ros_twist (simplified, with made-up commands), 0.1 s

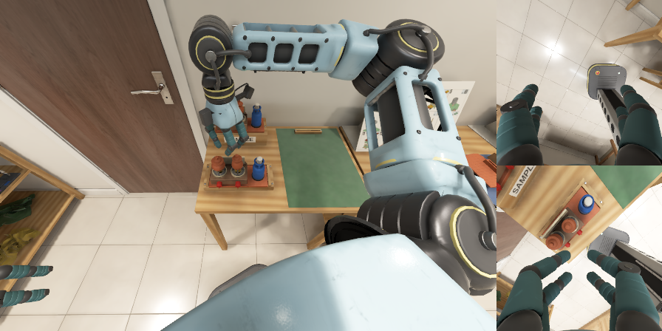R 419 -135 278, -1 -2 -100, -96 -30 1, 22, tips 18 -19 131, 19 19 131, -19 19 131, -19 -19 131. L 292 331 258, 0 0 -100, 0 -100 0, 112, tips 19 66 131, 19 -66 131, -19 -66 131, -19 66 131. Base. Head -28 53. Camera 118 -34 593, 53 -29 -80, -47 -88 0

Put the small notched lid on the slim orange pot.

finished: true
